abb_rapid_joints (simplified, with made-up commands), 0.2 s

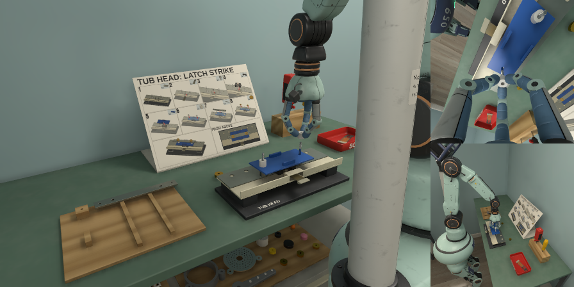R joints 7 0 137 1 37 -9, 301 -39 140, 1 0 -100, 100 1 1, 12, tips 0 -14 146, 13 7 146, -13 7 146. Torso joints 305. Base. Camera -234 500 422, 82 -43 -39, -48 -88 -4
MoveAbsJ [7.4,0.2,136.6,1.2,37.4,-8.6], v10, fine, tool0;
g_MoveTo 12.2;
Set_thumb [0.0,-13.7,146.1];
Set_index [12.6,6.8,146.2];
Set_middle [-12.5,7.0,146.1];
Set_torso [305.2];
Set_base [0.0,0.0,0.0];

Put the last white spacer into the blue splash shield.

MoveAbsJ [7.4,0.7,137.1,1.2,36.3,-8.6], v30, fine, tool0;
g_MoveTo 0.0;
Set_thumb [0.0,-6.3,142.8];
Set_index [2.6,1.7,141.2];
Set_middle [-2.5,2.0,141.1];
Set_base [-0.1,0.0,0.0];
